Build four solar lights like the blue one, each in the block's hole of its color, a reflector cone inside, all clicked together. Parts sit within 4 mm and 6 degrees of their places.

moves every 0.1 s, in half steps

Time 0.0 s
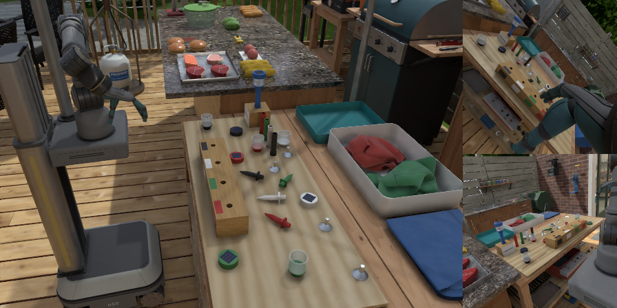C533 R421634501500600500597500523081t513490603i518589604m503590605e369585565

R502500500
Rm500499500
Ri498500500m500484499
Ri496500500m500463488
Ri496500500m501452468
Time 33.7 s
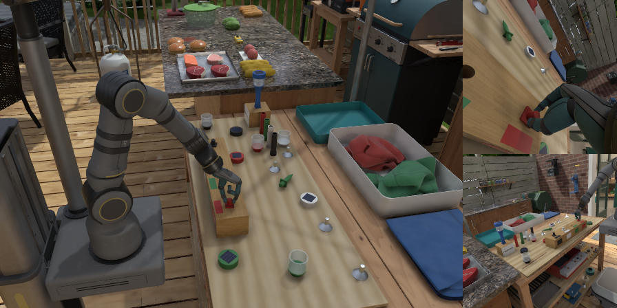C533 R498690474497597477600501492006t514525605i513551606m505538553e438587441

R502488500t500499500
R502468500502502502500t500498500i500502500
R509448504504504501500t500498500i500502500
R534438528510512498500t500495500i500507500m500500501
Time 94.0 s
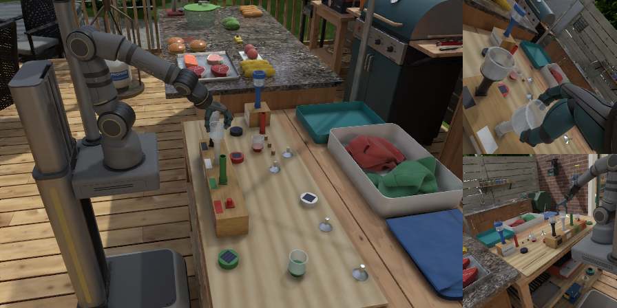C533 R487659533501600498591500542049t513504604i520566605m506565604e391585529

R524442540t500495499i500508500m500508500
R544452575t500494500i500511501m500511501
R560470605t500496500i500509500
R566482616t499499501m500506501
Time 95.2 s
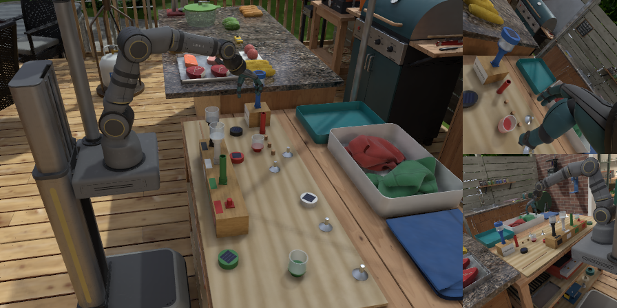C533 R517651586500600498591501542065t513501604i520578605m506578606e428589534

R564542612
R563550610
R560562605502500498500
R555574598
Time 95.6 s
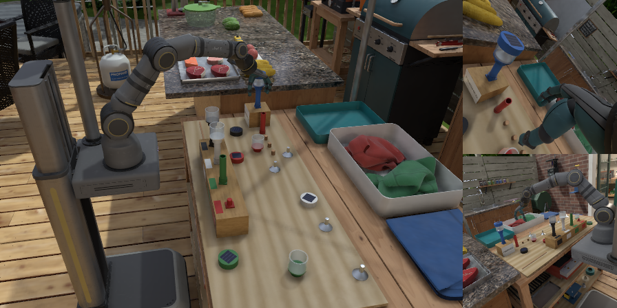C533 R528659606500600499591501542065t513501604i520578605m506578606e444601545

R548592581502500500500
R536604564
R523602538
R512586518
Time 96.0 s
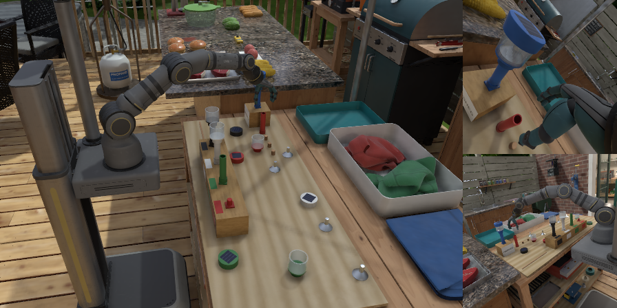C533 R534674618499600500591501542065t513501604i520578605m506578606e453616556

R505554505
hold
hold
hold
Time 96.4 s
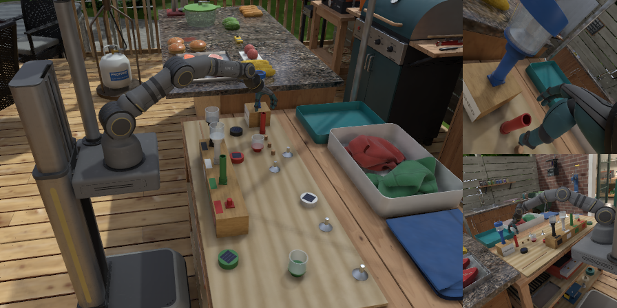C533 R535683620500600500591500542065t513501604i520578605m506578606e454619557

hold
hold
R498526498502498500500t500504500i500496500m500498499
R496552499t500506500i500494500m500495499
R495560497t500506500i500494500
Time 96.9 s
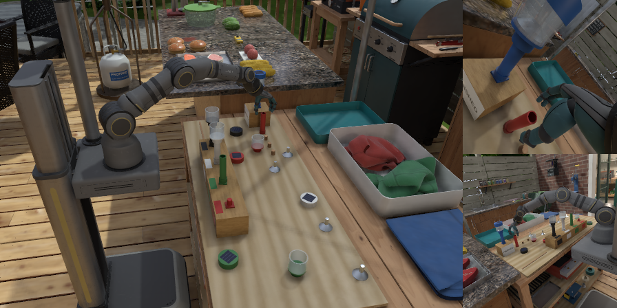C533 R535689620500600500591500543057t513505604i520574605m506575605e454620557

R498542498t500506500i500494500m500495500
R500522498t500505500i500494500m500495500
Rt500505500i500494500m500495500
Rt500505500i500495500m500495500
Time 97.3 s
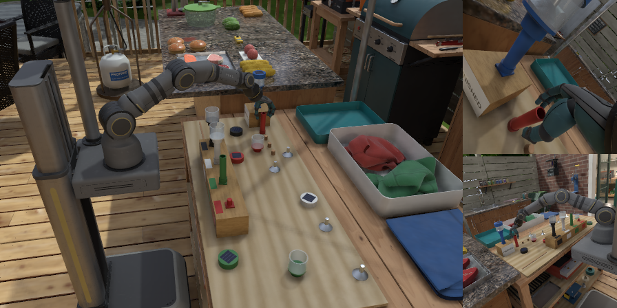C533 R535693620500600500590500543045t513510604i520567605m506569605e455622558

R500498498t500504500i500495500m500495500
Rt500504500i500495500m500496500
Rt500504500i500495500m500496500
Rt500504500i500495500m500496500
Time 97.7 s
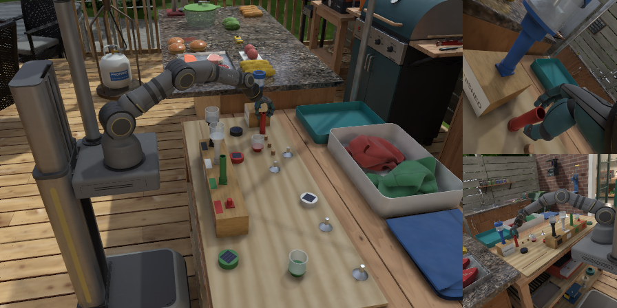C533 R535693620500600500590500543036t513515604i520561605m506564605e455621558

Rt500504500i500496500m500496500
Rt500504500i500496500m500496500
Rt500504500i500496500m500496500
Rt500504500i500496500m500496500
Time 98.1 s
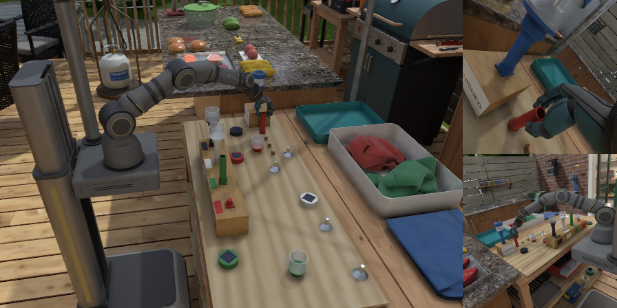C533 R535693620500600500590500543028t513519604i520557605m506560605e455621558

Rt500504500i500496500m500496500
Rt499504500i500496500m500496500
Rt499504500i500496500m500496500
Rt500504500i500495500m500496500
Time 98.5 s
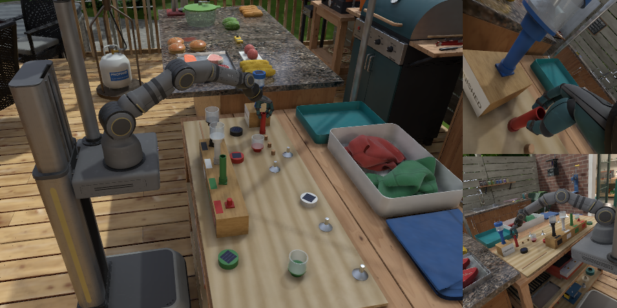C533 R535693620500600500590500543020t512522605i520553605m506555605e455621558

Rt500499500i499500500m500496500
Rm500496501
Rt501503499i499498499m499500500
Rt501512497i499493498m499498498
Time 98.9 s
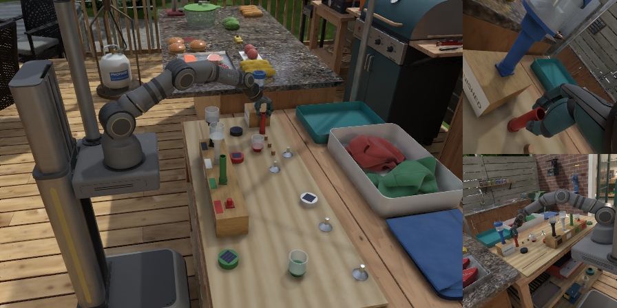C533 R535693620500600500590500543019t513521605i520552605m505553605e455621558

R500494498t501516496i499492498m500497498
R500472498t501516496i499492498m500495498
R499444494t502516496i499491498m500494498
R496418476i499490497m500493497
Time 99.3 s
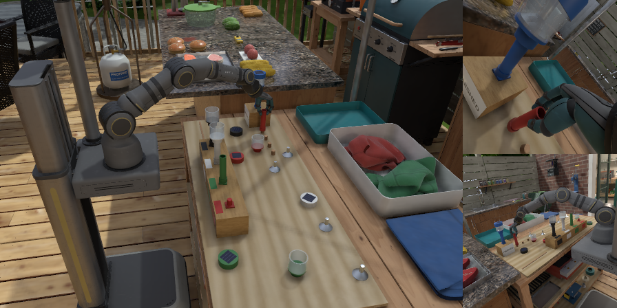C533 R535689620500600500590500543016t512525604i520552606m505553605e454620557

R489404453t502515495
R482408424t502516495i498490496
R474422401t502517494i497489496m499492497
R471438385t503520493i497489496m499491496
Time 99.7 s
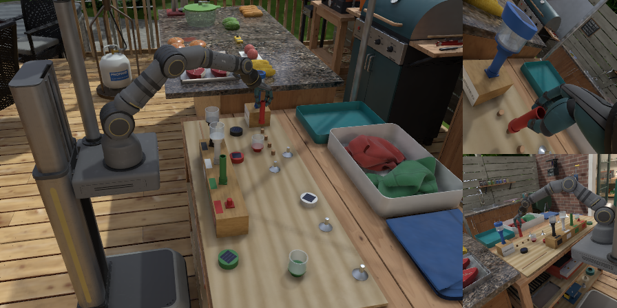C533 R531672606500600501590499543015t512524604i520551606m505553605e449606548

R469450378t503521492i498488495
R468460374
R468466372
R468470370i497488496
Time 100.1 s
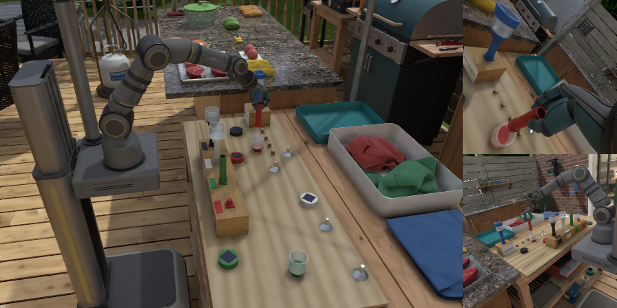C533 R526665584501600501590499543015t512525604i521551605m505552605e439595535

R468472370
R468476370
R470478369
R470480369
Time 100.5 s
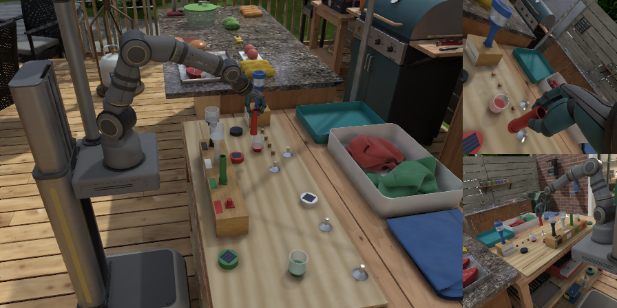C533 R520661561500600501590499543015t512525604i520552606m505553605e428588526

R468482370
R468484370
R468486370
R468488370
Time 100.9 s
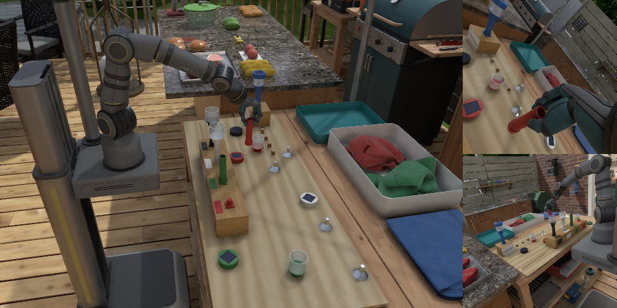C533 R514658537500600501591499542015t512525604i520552606m505553605e418586524

R468490370
R468490370
R468492370
R468492370t503520493i498486495
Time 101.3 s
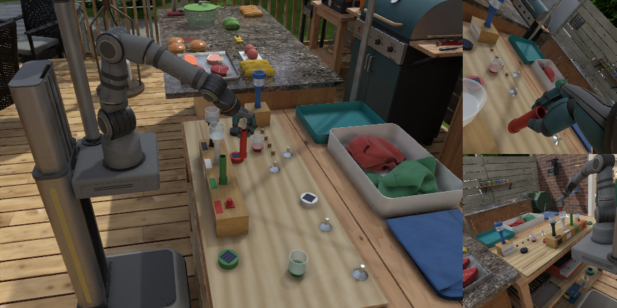C533 R508656514500600501590499543015t512525604i520552606m505553605e415585523

R470494369
R470496369
R468500370
R468502372e508512446
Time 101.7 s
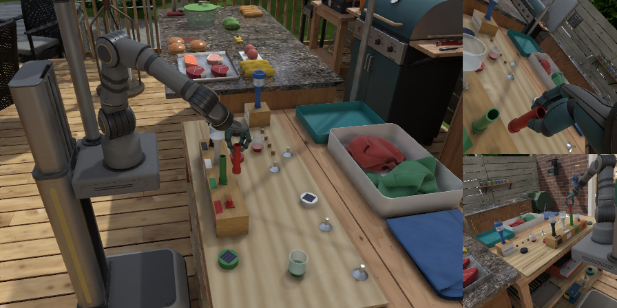C533 R502655491500600501590499543014t512525604i521551605m505552605e416586517

R469506376
R475516399
R483524430
R493520463
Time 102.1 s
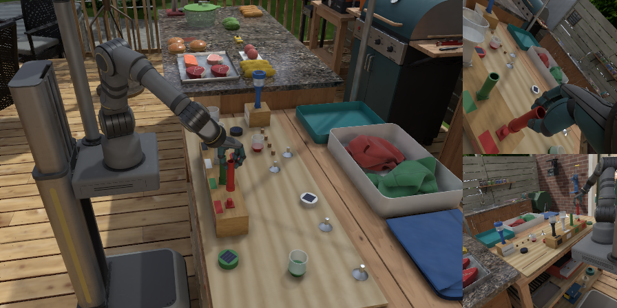C533 R498658475500600501590500543014t512525604i522551605m505552605e417589507

R497510484
hold
hold
R502500502
hold
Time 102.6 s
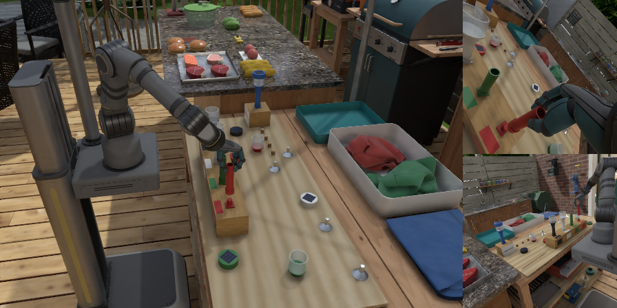C533 R497659473500600500590500543014t512525604i522551605m505552605e418589506

hold
Ri496486494
R502500502
hold
hold
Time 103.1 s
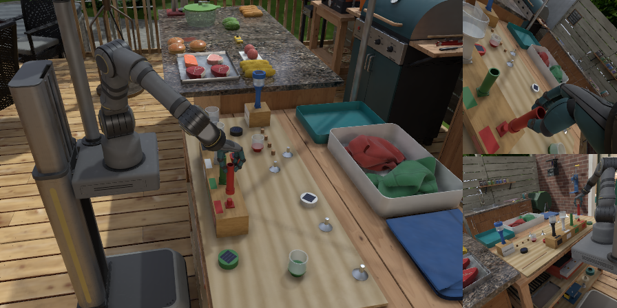C533 R498659473500600500590500543015t512525604i520551605m505552605e418589506

hold
R512522510496500513500
R524542518493500526500
R528548519491500528500
